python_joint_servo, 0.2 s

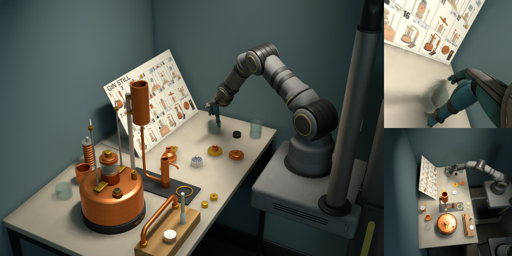R joints 26 60 -10 81 -15 5 32, 531 -326 796, 0 1 -100, 69 -72 0, 81, tips 12 -10 103, 18 88 105, 3 89 105. Torso joints 575. Base. Camera -203 1271 1841, 40 -75 -53, -89 -46 0
arm.servo_j([0.460, 1.046, -0.181, 1.407, -0.260, 0.080, 0.559])
arm.gripper.move(0.081)
arm.move_thumb(0.012, -0.010, 0.103)
arm.move_index(0.018, 0.088, 0.105)
arm.move_middle(0.003, 0.089, 0.105)
torso.move(0.575)
base.move(0.000, 0.000, 0.000)

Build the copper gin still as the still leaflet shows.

arm.servo_j([0.452, 1.092, -0.192, 1.384, -0.253, 0.058, 0.568])
arm.gripper.move(0.074)
arm.move_thumb(0.012, -0.002, 0.104)
arm.move_index(0.018, 0.080, 0.106)
arm.move_middle(0.003, 0.080, 0.105)
